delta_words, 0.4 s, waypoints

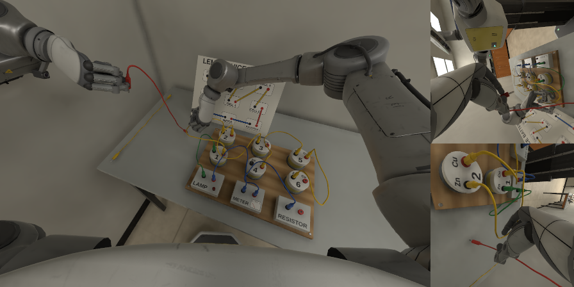R -95 479 464, -67 67 31, 5 45 -89, 12, tips 16 31 122, 18 71 124, 6 47 80, -11 44 71. L -232 238 373, 71 53 46, -54 0 84, 0, tips 18 -41 123, 19 -62 124, 7 -47 72, -11 -46 64. Base. Camera 616, 0 81 59, 100 0 0

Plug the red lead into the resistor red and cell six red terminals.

R left 39 down 3 away 17 tipaway 0 open 1t500500500i500500500m500500500r500500499 L right 0t500496498i501503498m500499500r500500500 B500500500
